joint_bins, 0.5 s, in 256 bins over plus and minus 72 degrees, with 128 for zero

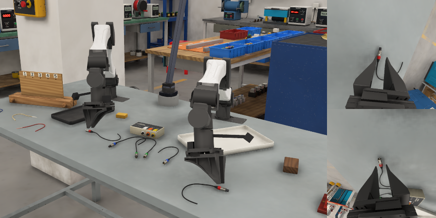R joints 31 35 80 48 88 -59, 478 -87 28, 23 17 -96, -97 2 -23, 24. L joints -13 61 41 52 100 -107, 643 510 30, 37 26 -89, 93 -7 36, 24. Camera 1588 839 564, -83 -45 -31, -48 88 1

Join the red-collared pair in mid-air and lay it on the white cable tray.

128 127 134 121 129 129 81 128 129 131 126 129 128 80
